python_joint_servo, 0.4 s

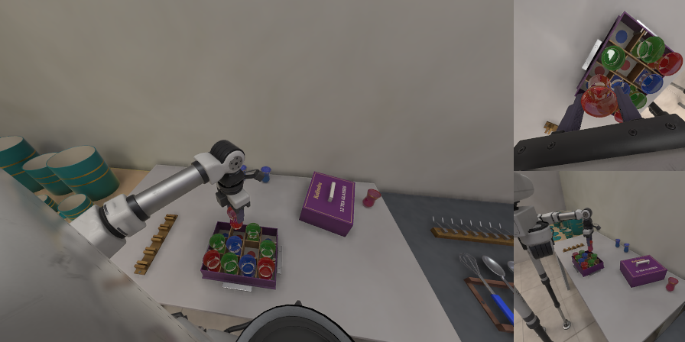R joints -110 95 79 128 79 96 4, 498 262 168, 0 0 -100, -40 -92 0, 49. Torso joints 632. Base. Camera 244 41 632, 66 37 -65, 49 -87 0
arm.servo_j([-1.921, 1.655, 1.377, 2.239, 1.379, 1.671, 0.073])
arm.gripper.move(0.049)
torso.move(0.632)
base.move(0.000, 0.000, 0.000)

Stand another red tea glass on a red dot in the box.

arm.servo_j([-1.923, 1.623, 1.422, 2.255, 1.432, 1.654, 0.067])
arm.gripper.move(0.044)
torso.move(0.629)
